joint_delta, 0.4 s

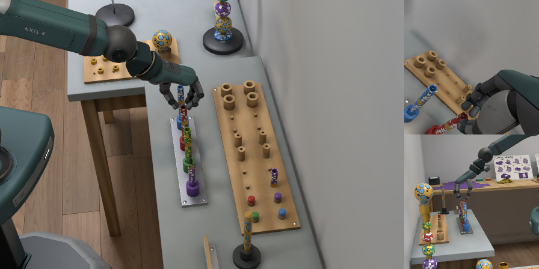R joints -24 -5 123 22 0, 475 205 149, 4 2 -100, 91 42 4, 13, tips 15 33 124, 24 61 125, 6 61 125. Torso joints 491. Base. Camera 835 -831 1210, -20 65 -73, 96 27 -2

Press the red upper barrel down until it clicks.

R501456562428501502t500499501i500501500m501501501 B500500500
